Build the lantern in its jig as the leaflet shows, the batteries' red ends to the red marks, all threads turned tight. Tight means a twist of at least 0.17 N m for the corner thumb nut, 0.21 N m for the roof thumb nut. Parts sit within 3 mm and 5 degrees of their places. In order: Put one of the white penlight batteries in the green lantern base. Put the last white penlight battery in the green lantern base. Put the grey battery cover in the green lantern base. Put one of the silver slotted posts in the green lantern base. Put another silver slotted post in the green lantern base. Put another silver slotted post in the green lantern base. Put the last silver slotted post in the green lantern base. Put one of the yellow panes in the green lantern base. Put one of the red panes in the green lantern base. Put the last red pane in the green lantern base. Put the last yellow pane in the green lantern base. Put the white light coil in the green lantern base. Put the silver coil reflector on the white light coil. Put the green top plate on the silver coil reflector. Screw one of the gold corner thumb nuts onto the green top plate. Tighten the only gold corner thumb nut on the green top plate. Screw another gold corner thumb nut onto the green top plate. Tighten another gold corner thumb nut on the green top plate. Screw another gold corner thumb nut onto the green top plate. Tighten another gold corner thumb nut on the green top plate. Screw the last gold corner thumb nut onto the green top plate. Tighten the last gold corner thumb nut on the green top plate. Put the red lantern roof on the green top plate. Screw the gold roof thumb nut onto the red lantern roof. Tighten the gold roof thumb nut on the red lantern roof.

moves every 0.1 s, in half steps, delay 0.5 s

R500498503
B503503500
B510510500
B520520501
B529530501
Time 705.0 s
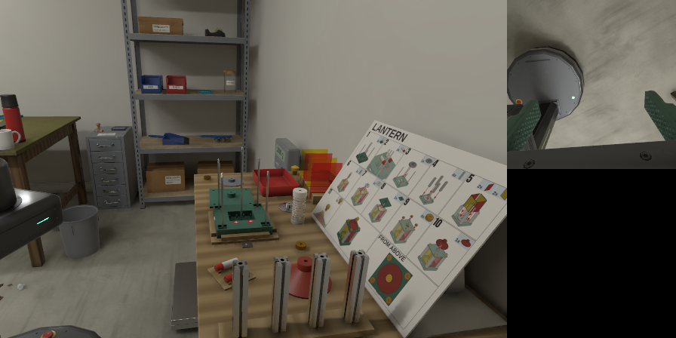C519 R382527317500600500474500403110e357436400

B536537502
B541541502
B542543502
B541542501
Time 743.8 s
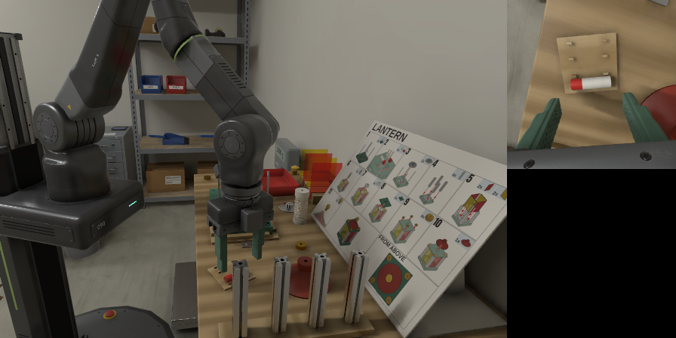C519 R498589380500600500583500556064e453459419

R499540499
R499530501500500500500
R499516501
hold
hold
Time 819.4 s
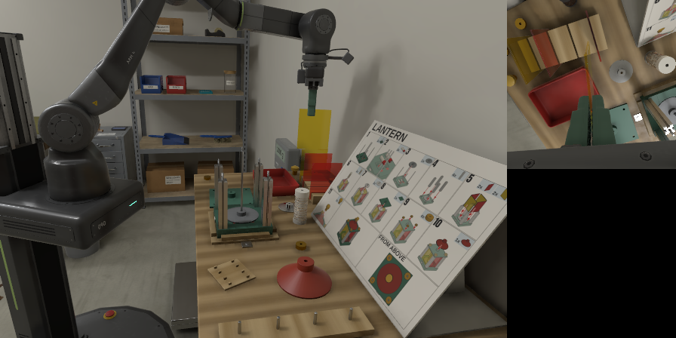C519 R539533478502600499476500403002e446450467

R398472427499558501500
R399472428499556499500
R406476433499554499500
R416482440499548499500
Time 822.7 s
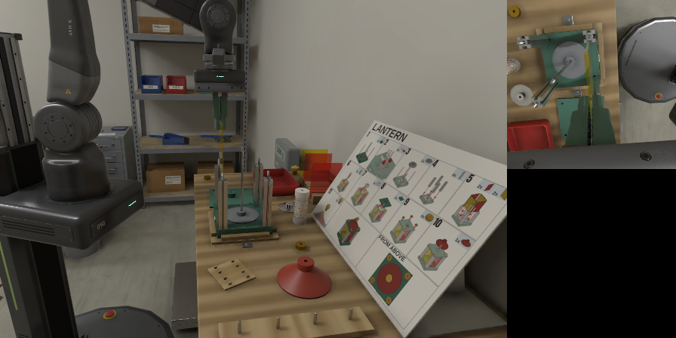C519 R484539437502600495402501482002e403434451

hold
hold
R499506501497500500500
R497498503494500500500
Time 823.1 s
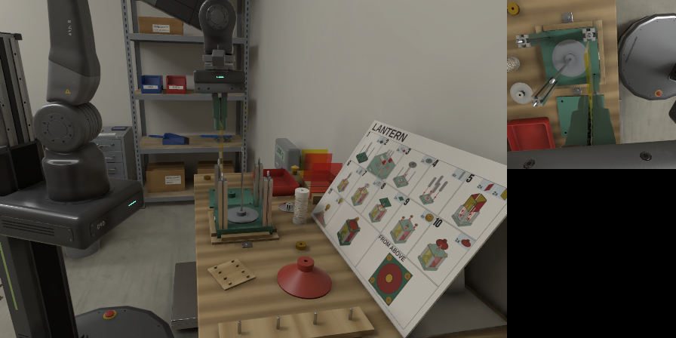C519 R484539437501600498402501482002e404434451

R497490503494500500500
R499486501494500500500
hold
R500496500
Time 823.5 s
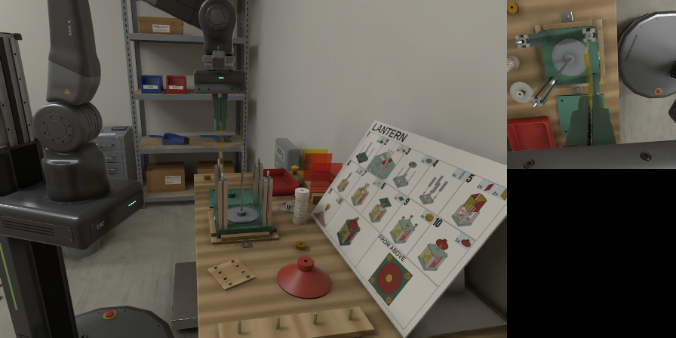C519 R484539436501600498402501482002e404434451

hold
hold
hold
R499506499
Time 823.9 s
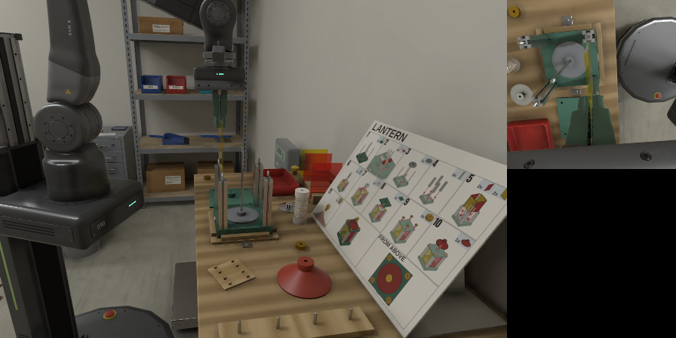C519 R483537437501600494402500482002e403434451

R497514497
R497514500
R497510500
R497506503
R499502504
R500502503501500501500
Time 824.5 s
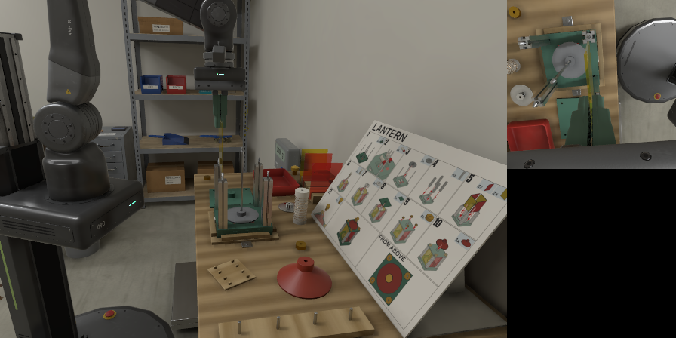C519 R483538437501600494402500482002e403434451

R500504497504500501500
R499506496506500500500
R499506496506500500500
hold
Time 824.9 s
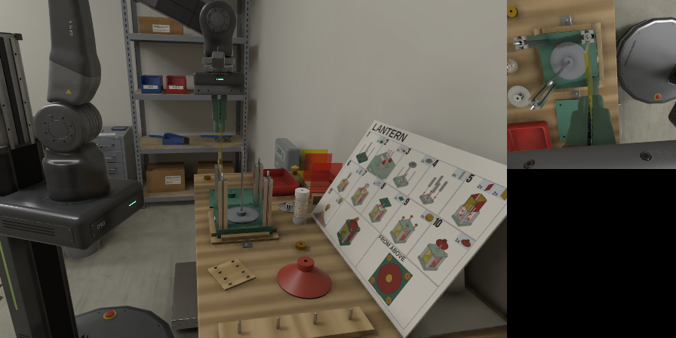C519 R483540437501600494402500482002e404434451

hold
hold
R500514497501500501500
R500532494
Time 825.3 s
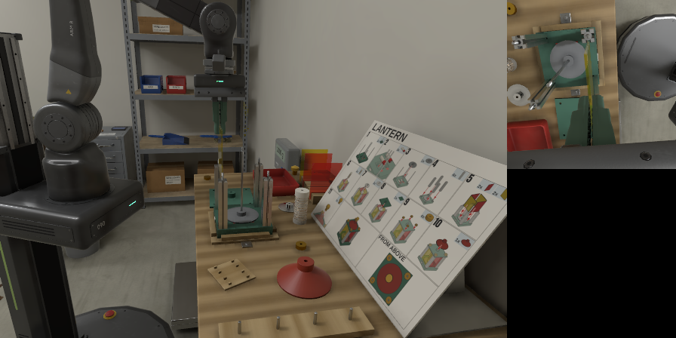C519 R483541437501600497402500482002e405434451

R500552497503500500500
R500566500
R499574499
R499574499
R500562500
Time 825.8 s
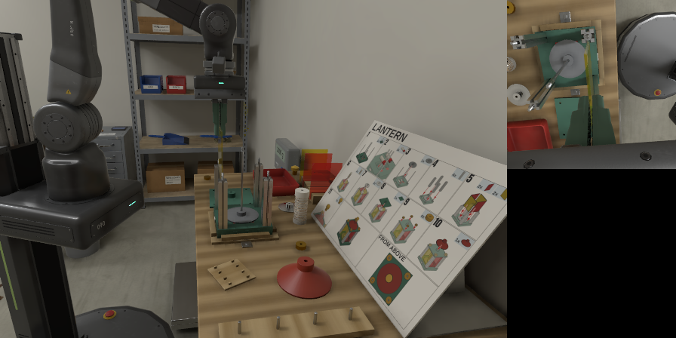C519 R483543436500600498402500482002e407434451

R499548501
R497530500
R497518500500500500514
R499510499
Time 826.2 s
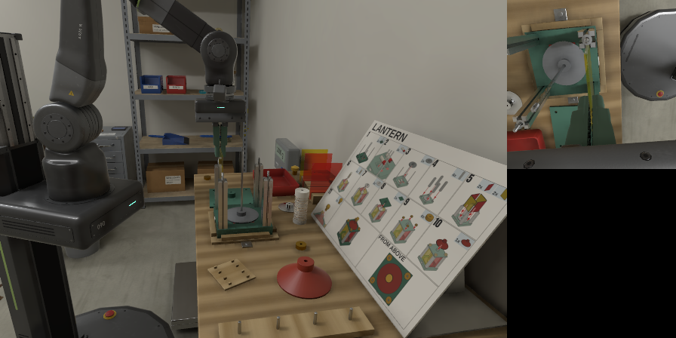C519 R483559436500600500402500482002e419437451

hold
hold
hold
R499498501
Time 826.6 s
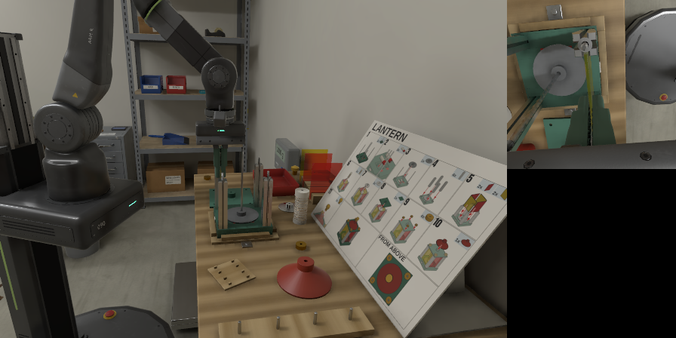C519 R484568436500600500402500482002e425439451

hold
hold
hold
R499472499
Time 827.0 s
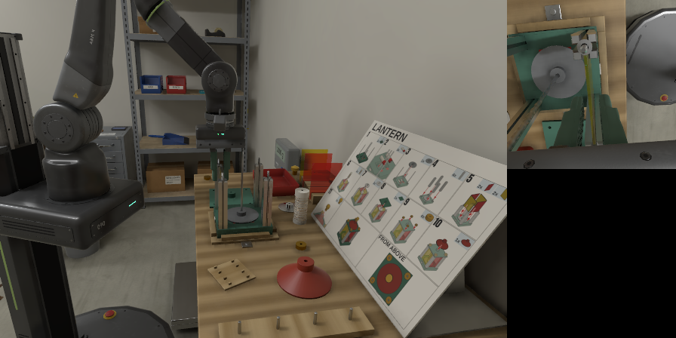C519 R484570436500600500402500482016e427439451

R500444500
R503418503499496499500
R510406507500492500506
R524416515500484500500
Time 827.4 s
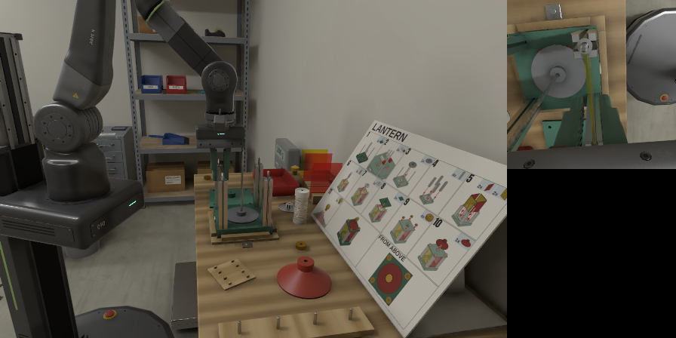C519 R484570436500600500402500482016e427439451

R544440527500474500500
R568470539500462500500
R585494548501450501500
R596510553501444501500
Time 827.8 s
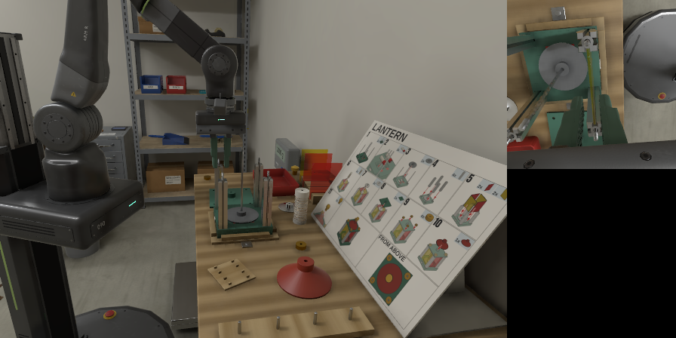C519 R484559436501600499402500481016e418437451

R601518558500442500500
R601520558500440500500
R599520559501440499500
R599520559501442499500
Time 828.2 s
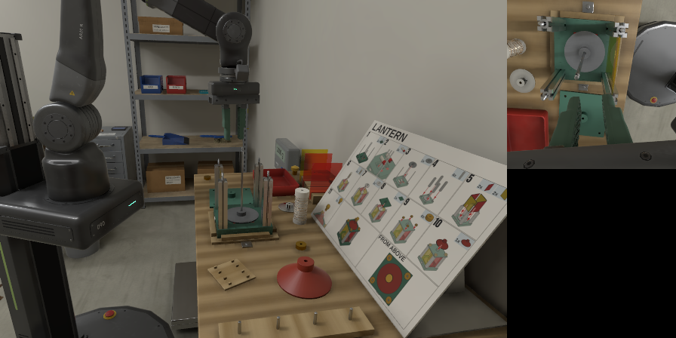C519 R494545442501600499407501462022e416436452

R599518556501442499500
R599518556501440499500
R595518555501442499500
R584516549501450499500
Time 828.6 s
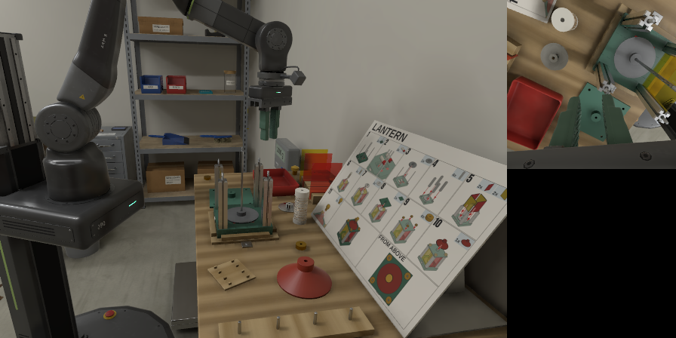C519 R516548454500600499433499426022e435443458

R569516541501458499500
R547526527501472499500
R526538514499484499500
R507540504
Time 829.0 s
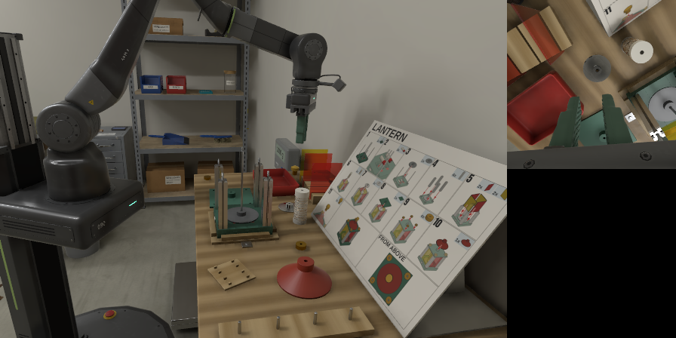C519 R538553467500600500472500404022e454455465

R500534500501498499500
R497516497
R497504497
hold
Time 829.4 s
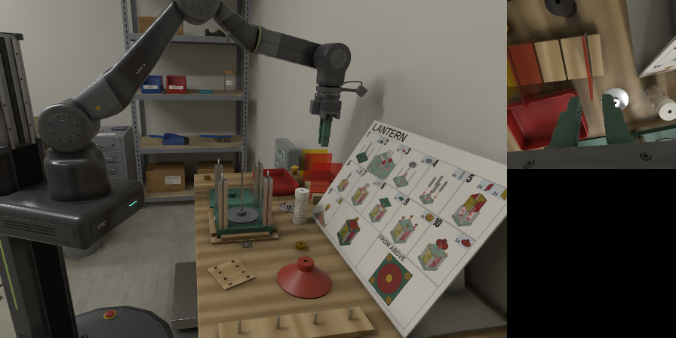C519 R555559477499600500505500400022e468470471

hold
hold
hold
hold
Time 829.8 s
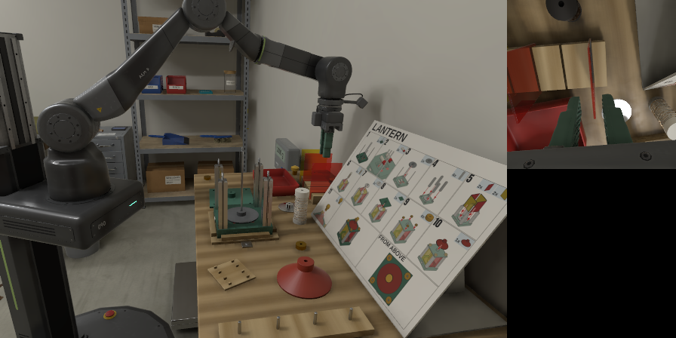C519 R555565477500600500507500400022e469471471

R496496499
hold
R497498497
hold
R499502499
R499520499
R497538497499502499500
R497544497
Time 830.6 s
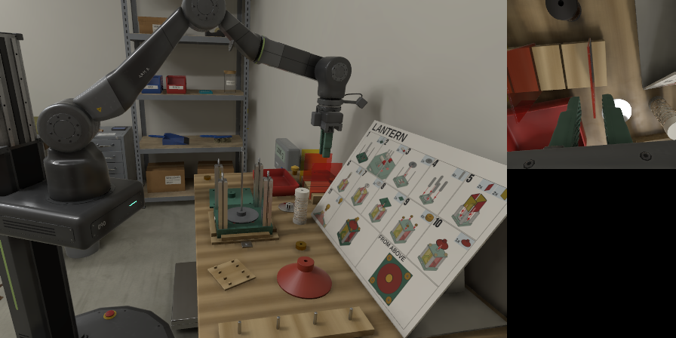C519 R555565477500600500507500400022e469471471

R497536497500500500478
R499520499
R499508499
hold
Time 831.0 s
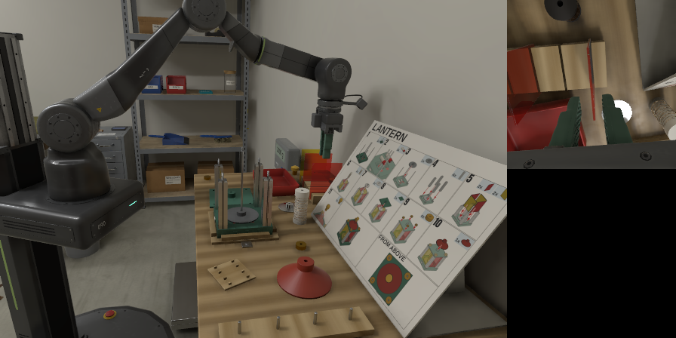C519 R555567477500600500507500400022e470472471

hold
hold
hold
R497470497
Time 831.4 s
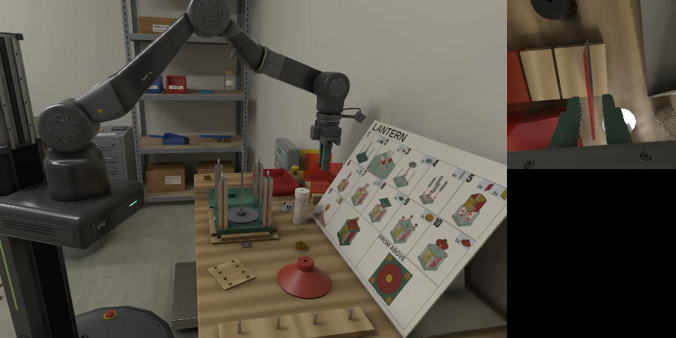C519 R555575477500600500506500400019e472475472

R497440497
R494408497
R489390492
R476388479500498500500
R459400465
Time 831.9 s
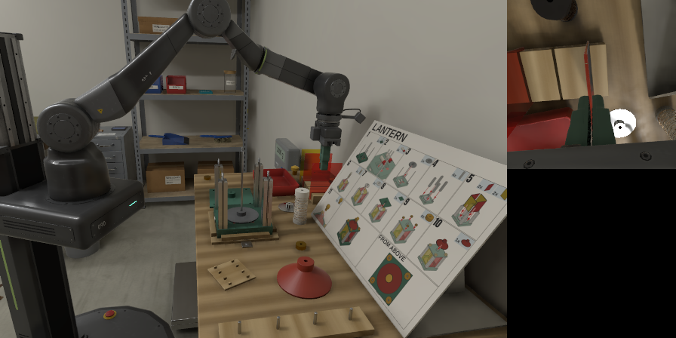C519 R555575477500600500506500400002e472475472

R442422448501498499500
R426440432500496497500
R415460424500494497500
R412472421
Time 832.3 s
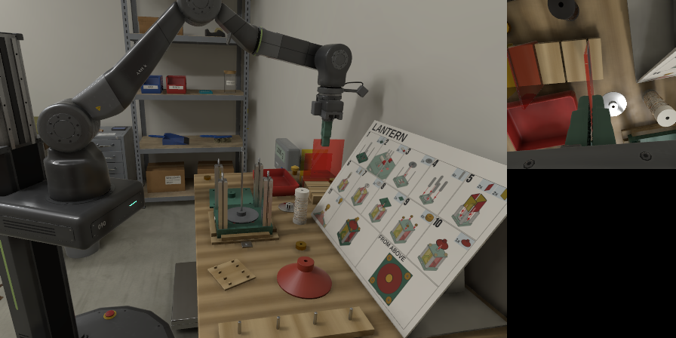C519 R554554476500600500506500400002e467468470

R411476420500496500500
R409476418499494499500
R409476418499494499500
R411478420499496499500
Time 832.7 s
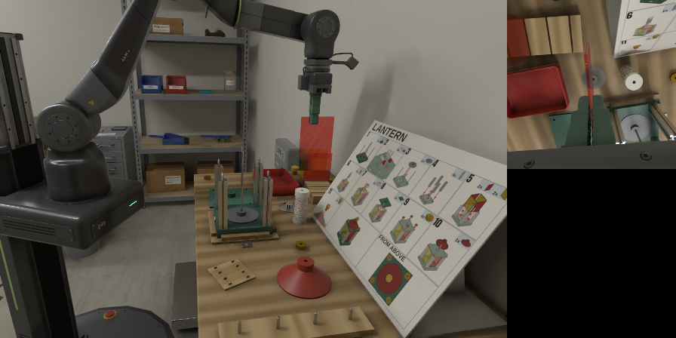C519 R540538463502600500509500400002e453454463

R412478421499496499500
R415478424499496499500
R426482435500496500500
R442490448500496500500
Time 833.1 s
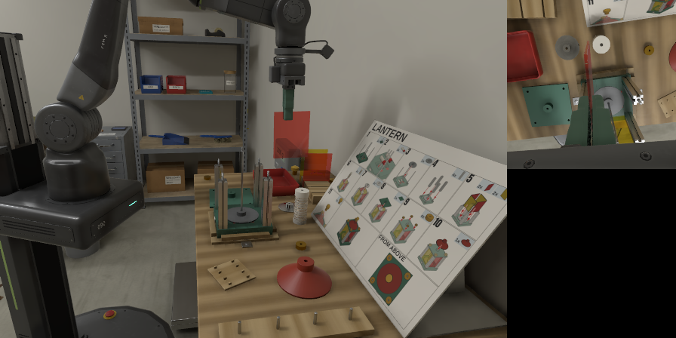C519 R519533443504600501514500401002e430441453

R463510466
R479530482
R491538492
R497534497
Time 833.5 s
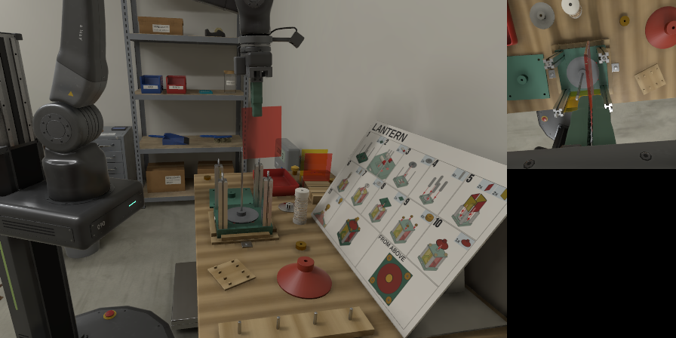C519 R502529428505600501516500401002e417436449

R499520501
hold
hold
hold
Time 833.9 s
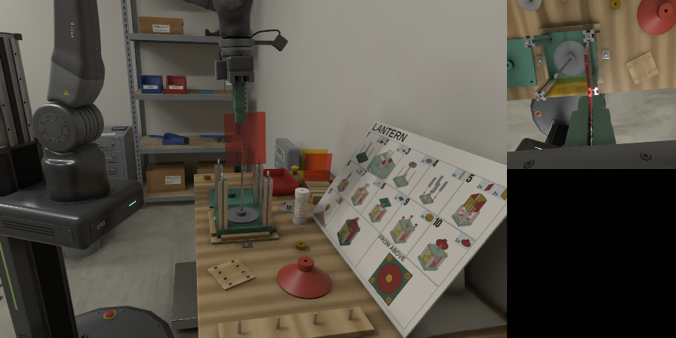C519 R495533422505600501518500402002e412435448

hold
hold
hold
R499500501
hold
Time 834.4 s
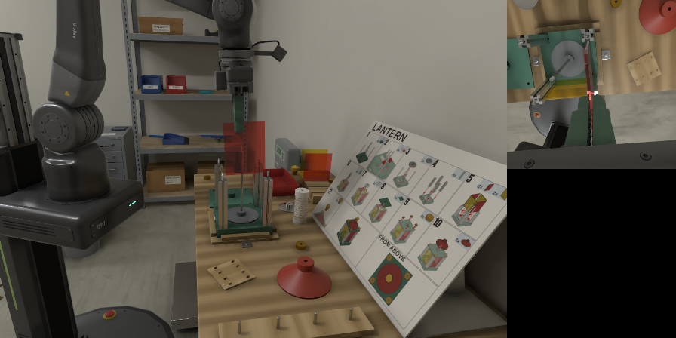C519 R495536422505600500518500402002e414436447

R500500500
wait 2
R499506501501500499500
R497514503
R497514500
R497510500
R494506500
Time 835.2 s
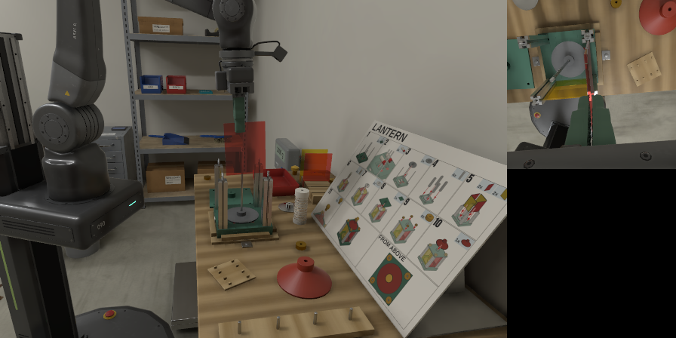C519 R495536422505600501518500402002e414436447

R494502500
R497502500
R500504500499500504500
R503504500
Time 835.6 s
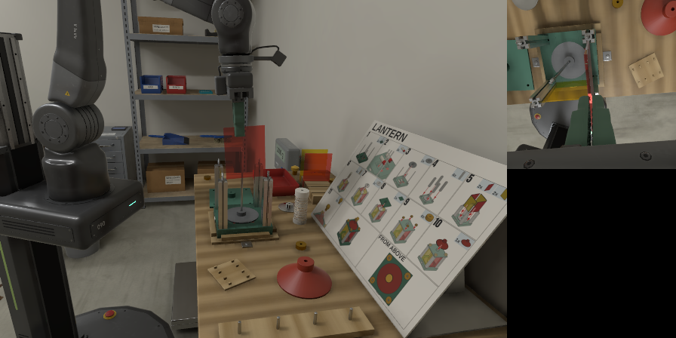C519 R495539422505600501518500402002e415436447

R504504501499500504500
R501502501500500503500
hold
hold
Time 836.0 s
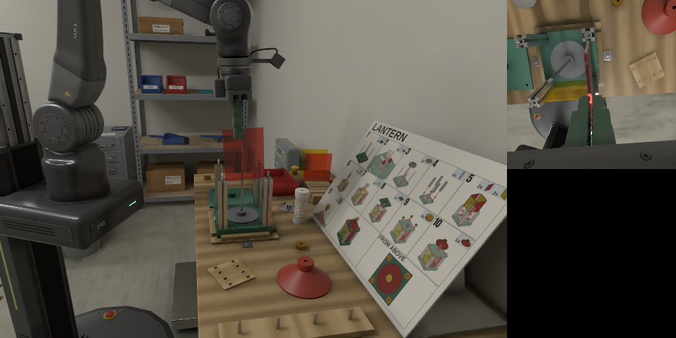C519 R495540422505600501518500402002e415436447

R500514500499500501500
R501532501500500503500
R501552501500500503500
R500566500
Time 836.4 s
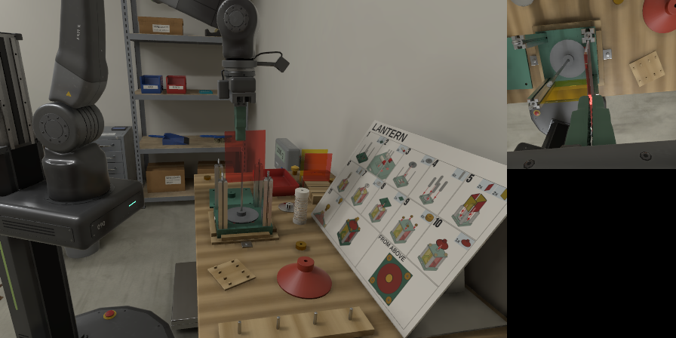C519 R496541422502600500518500402002e418437447

R500574500
R500574500
R499562501
R499546501
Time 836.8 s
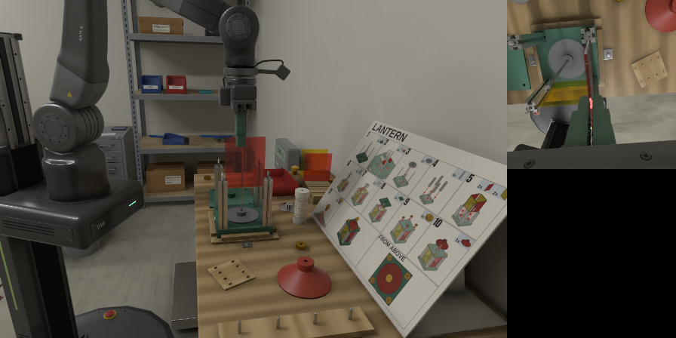C519 R496546422501600500518500402002e420437447

R497530500
R497518500500500500514
R499508501
R500502500
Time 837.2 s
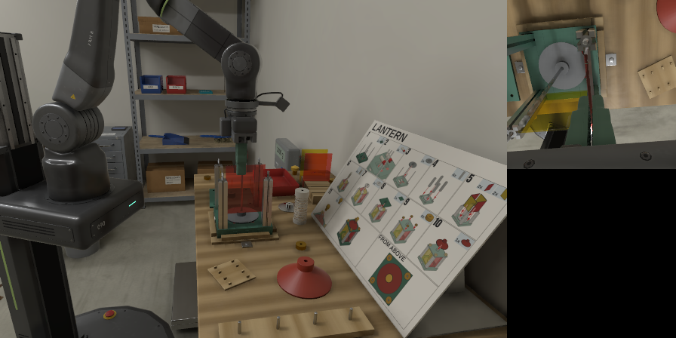C519 R496562422500600500518500402002e430441446

hold
hold
hold
hold
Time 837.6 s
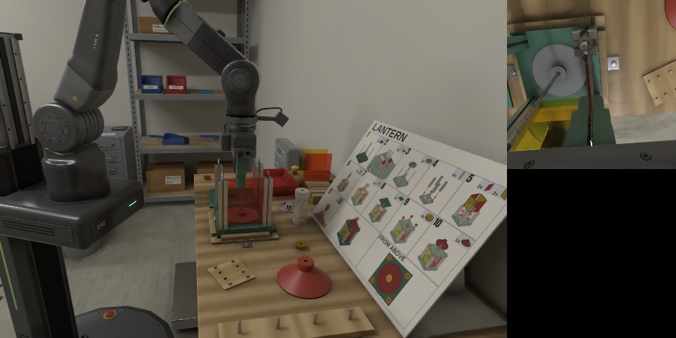C519 R496569422500600500518500402002e436443445

hold
R497472500
R499442501
R500416506
R506404511500500500506
R517416528
R530440547500502500500
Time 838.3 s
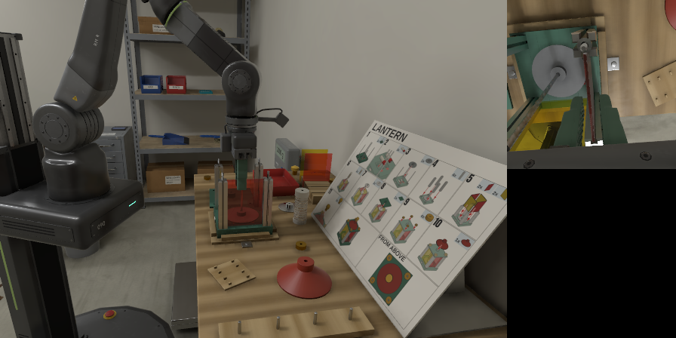C519 R496568422500600500518500402016e434443445

R547470566
R560492582500504500500
R567508592
R568514596501504499500
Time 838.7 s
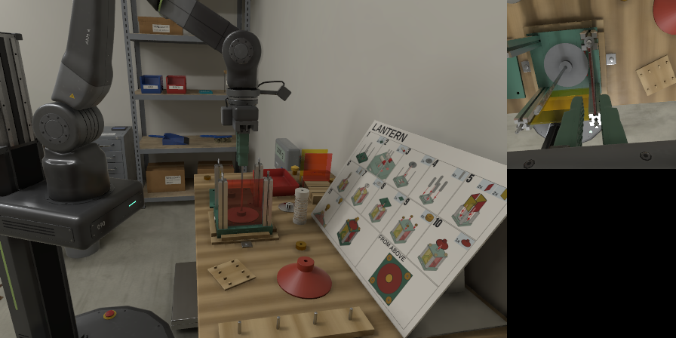C519 R498550424501600500518500402016e424438448

R567518597501504499500
R567518597500504500500
R568516596500504500500
R568516596501504499500
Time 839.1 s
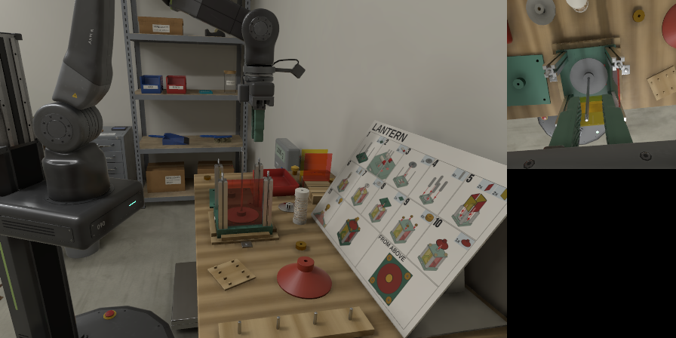C519 R507544437500600500516500401022e427440451

R568518596501504499500
R567516594501504499500
R567516594501504499500
R565516593
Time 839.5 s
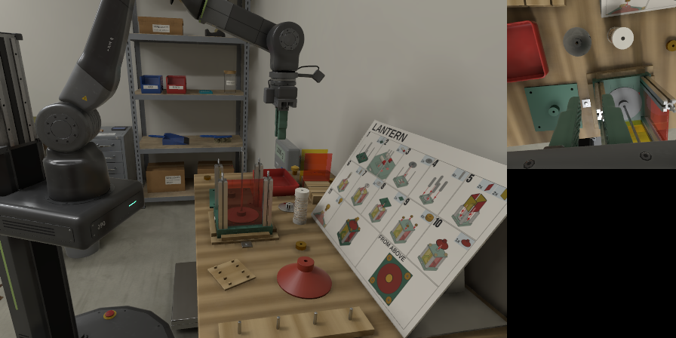C519 R522548459500600499513499401022e440446460

R560514582501502499500
R548514568501504499500
R530524544
R516536524
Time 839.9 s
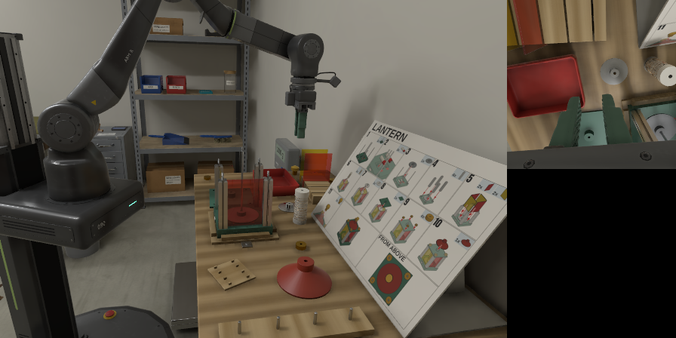C519 R538552480500600499510499400022e453456471

R506538508
R501534501
R499520499
hold
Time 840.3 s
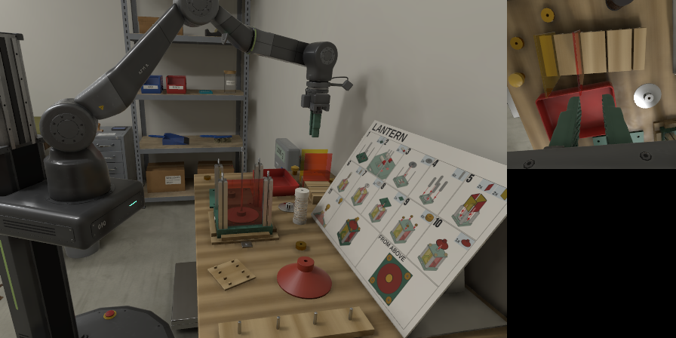C519 R551555499500600500507500400022e464469481

hold
hold
hold
hold
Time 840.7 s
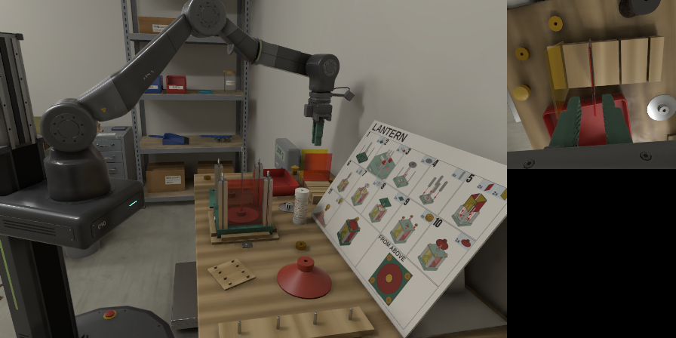C519 R554564502500600500507500400022e468475484

R496496496
hold
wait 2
R499522499501500501500
R497544497
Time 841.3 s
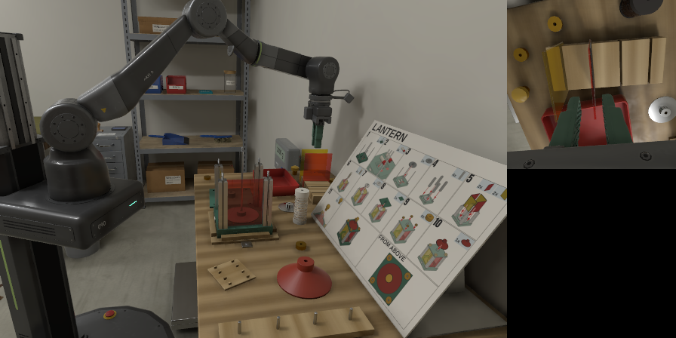C519 R554565502501600500507500400022e468475484

R497548497
R496534499500502500478
R496520499
R499508499
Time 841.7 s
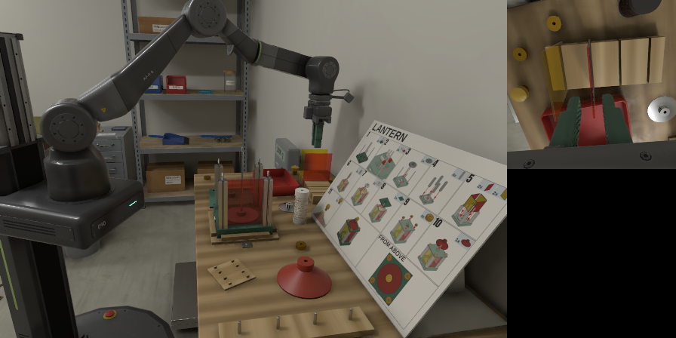C519 R554564502501600500507500400022e468474483

hold
hold
hold
hold
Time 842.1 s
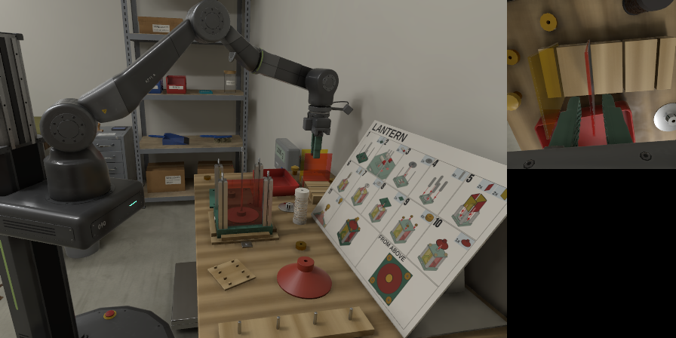C519 R554574502500600500506500400022e470478484

R497470500
R496438499
R496406496
R490388490
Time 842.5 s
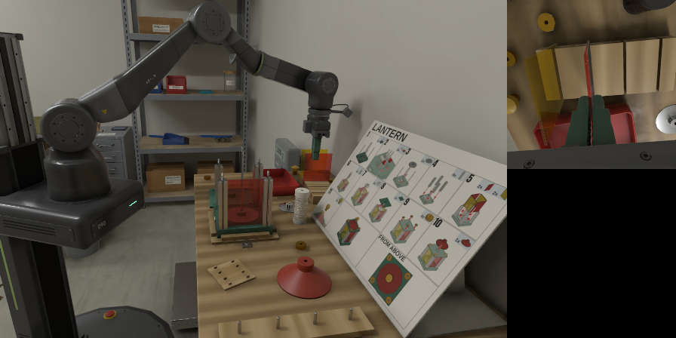C519 R554575502500600500506500400002e471478484

R474388477500498500500
R457400463
R438422447499496499500
R422442434500496497500
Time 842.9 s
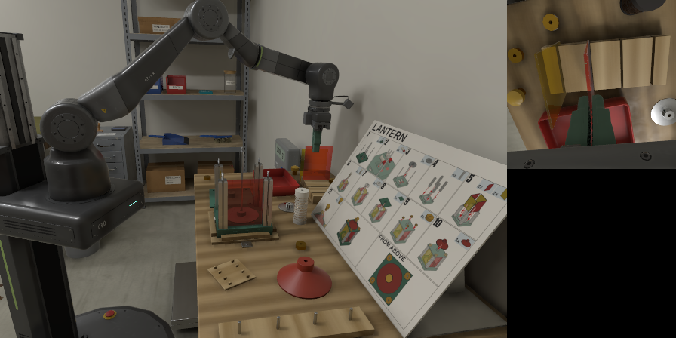C519 R553566502500600500506500400002e469476484

R412460427501496499500
R408472423500494500500
R406478421499494499500
R406478421500496497500
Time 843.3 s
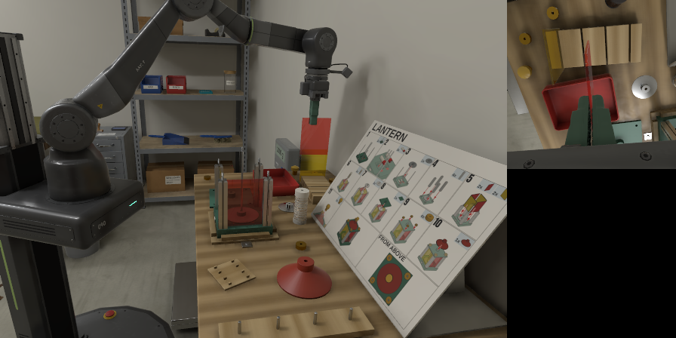C519 R547544496500600500507500400002e460464479

R405476420500496497500
R405476420499496499500
R408478423500494500500
R411478425500494500500
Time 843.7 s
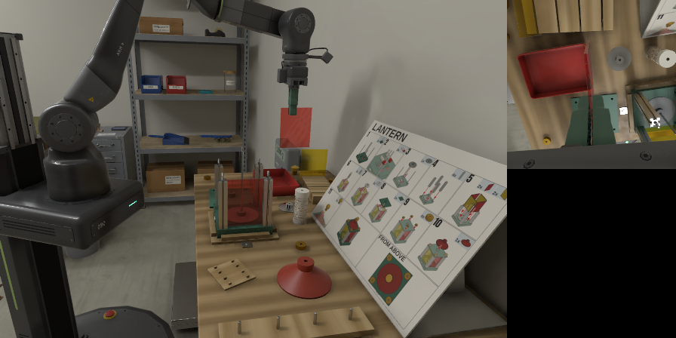C519 R528536480502600501512501401002e442448468

R423482435
R439488448499498499500
R462510465
R477530480
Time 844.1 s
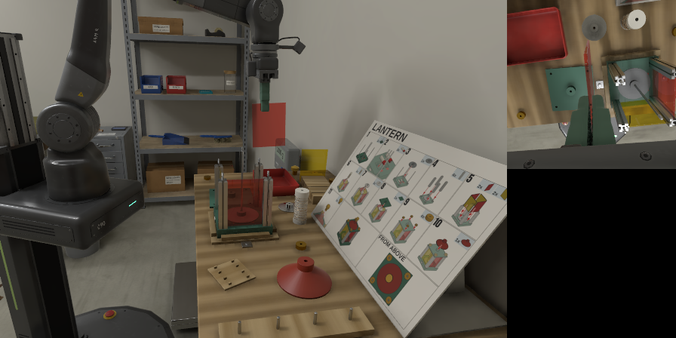C519 R507531462504600501515500401002e422438459

R491538492
R497534497
R500520500500498500500
hold
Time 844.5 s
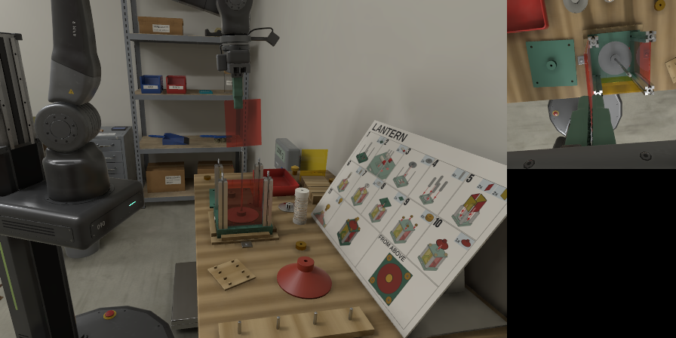C519 R492528449505600501517500402002e405434453

hold
hold
hold
hold
